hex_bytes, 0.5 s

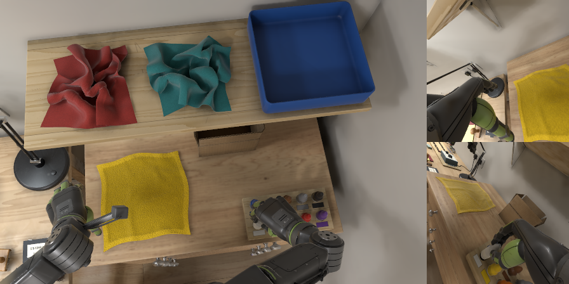R 131 942 111, -11 99 5, -63 -10 77, 9, tips 16 33 124, 24 56 125, 7 57 125, -10 43 56, -22 42 51. L -282 867 129, 0 100 0, 50 0 -87, 96, tips 15 12 123, 21 -106 124, 4 -106 125, -13 -107 122, -28 -104 102. Base. Camera 1044, 1 95 32, 100 -1 0

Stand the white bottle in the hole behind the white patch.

7F57DE85A79C78D7ECFFF800800800800800800800800800800800800800800800800800800800800800000800800800800800800800800800800800800800800800800800800
